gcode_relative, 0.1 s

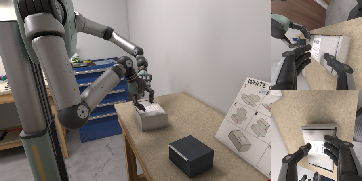R 443 -77 993, 41 2 -91, -91 -4 -41, 34, tips 0 -24 145, 23 28 148, 0 28 148, -23 28 148. L 462 73 1007, -18 -82 -54, -10 57 -82, 34, tips 0 29 146, 23 -23 147, 0 -23 147, -23 -23 147. Base. Camera 252 -929 1367, 15 93 -33, 98 -19 -7

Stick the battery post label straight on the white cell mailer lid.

T1 G91 G1 X5.6 Y-18.2 Z5.8 A0.0 B0.0 C0.0 S48.4
T1 M100 (thumb) 0.0 -2.9 0.0
T1 M100 (index) 0.0 2.9 0.4
T1 M100 (middle) 0.0 2.1 0.4
T1 M100 (ring) 0.0 2.0 0.4
T2 G91 G1 X-6.3 Y18.4 Z8.4 A0.0 B0.0 C0.0 S49.2
T2 M100 (thumb) 0.0 1.1 0.9
T2 M100 (index) 0.0 -1.7 0.0
T2 M100 (middle) 0.0 -2.0 0.0
T2 M100 (ring) 0.0 -2.1 0.0
